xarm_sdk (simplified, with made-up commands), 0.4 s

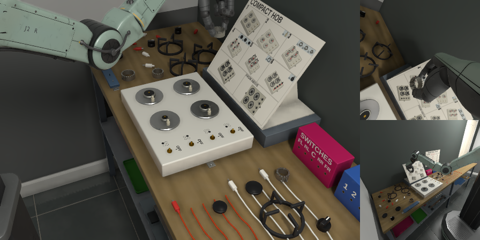R 559 -600 1049, -24 -18 -95, 60 -80 0, 22, tips 19 27 149, 20 83 150, 8 54 75, -13 51 67. Base. Camera -471 -314 1559, 76 -12 -64, -15 -99 1
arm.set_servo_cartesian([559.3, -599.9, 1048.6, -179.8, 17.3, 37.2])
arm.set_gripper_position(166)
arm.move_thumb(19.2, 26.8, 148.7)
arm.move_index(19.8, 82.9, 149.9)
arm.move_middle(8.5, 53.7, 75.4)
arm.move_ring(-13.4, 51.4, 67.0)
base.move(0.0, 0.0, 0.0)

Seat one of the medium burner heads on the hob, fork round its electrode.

arm.set_servo_cartesian([554.2, -587.6, 1034.7, -179.8, 17.4, 50.5])
arm.set_gripper_position(54)
arm.move_thumb(19.7, 41.2, 145.7)
arm.move_index(21.8, 68.4, 146.3)
arm.move_middle(8.4, 53.8, 75.3)
base.move(-0.1, 0.0, 0.0)
